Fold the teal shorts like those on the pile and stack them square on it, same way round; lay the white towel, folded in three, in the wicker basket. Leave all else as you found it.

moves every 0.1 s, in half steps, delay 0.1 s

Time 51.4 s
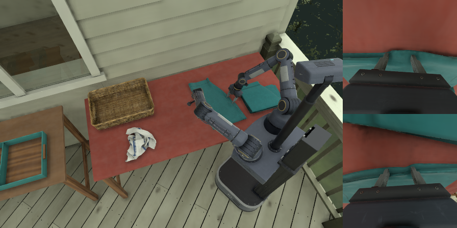C558 R591899525474595484552500415061e666791534 L532899506516598507467499594061e526798437

R499504498500500500490 L503504496499500498490
L503506496
L503506496500500500490
R501502497502500499492 L503506496498500501492
hold
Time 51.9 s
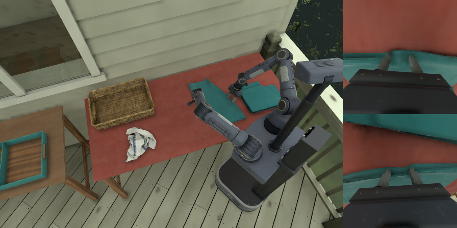C558 R591899525474595484552500415044e666791534 L532899506516599507467498594045e526798437

R501504497
hold
L502506495
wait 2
R501504497500500500490 L502506495499500498490
R501504497500500500490 L502506495499500498490
R501504497500500500490 L502506495497500499490
hold
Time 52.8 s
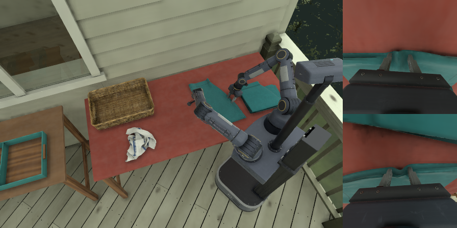C558 R591899525474595484552500415034e665791534 L532899506516598507467498594038e526798437

R502502499500500500492 L502506495497500499490
R502504499 L502506495499500498490
hold
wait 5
R501504497501500502490 L502506495498500501490
R501504497501500502490 L502506495498500501490
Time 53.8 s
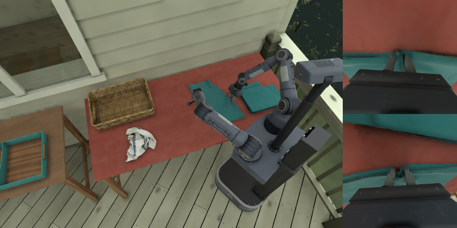C558 R591899525474595484552500415027e666791534 L532899506516598507467499594026e526798437

R501504497502500499490 L503506496498500501490
R500504500502500499490 L503506496497500499490
R500504500500500500491 L503506496499500498491
R502504499500500500494 L502506495499500498491
R502504499500500500495 L502506495500500500491
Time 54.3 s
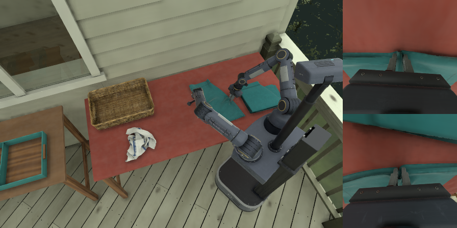C558 R591899525473595484552500415010e666791534 L532899506516598507467499594018e527798437

L502508495498502501494
L503508496498502501494
L503506496499500498494
hold
R501506497502500499490 L502508495499500498495
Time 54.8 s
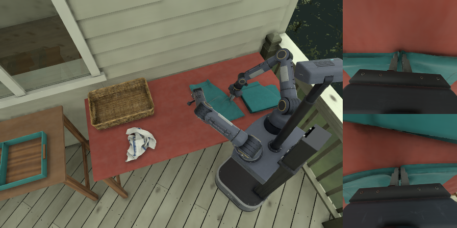C558 R591899525473595484552500415006e666791534 L532898506516598507467499594011e526798436

L502508495498500501495
R504504498 L502506495498500501495
hold
hold
hold
